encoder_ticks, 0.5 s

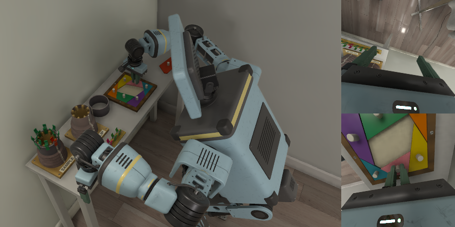R joints 130 41 -87 95 93 -95 154, 570 -216 31, 1 0 -100, 99 -17 1, 11. L joints 51 132 3 99 134 -99 9, 370 470 281, 0 0 -100, 0 100 0, 110. Torso joints 236. Base. Camera 5 883 1267, 20 -61 -77, -93 -37 5
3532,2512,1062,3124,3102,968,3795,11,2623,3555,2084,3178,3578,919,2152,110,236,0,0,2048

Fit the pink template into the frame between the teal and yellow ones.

3527,2515,1061,3123,3097,972,3790,0,2622,3555,2085,3178,3579,919,2152,110,236,0,0,2048
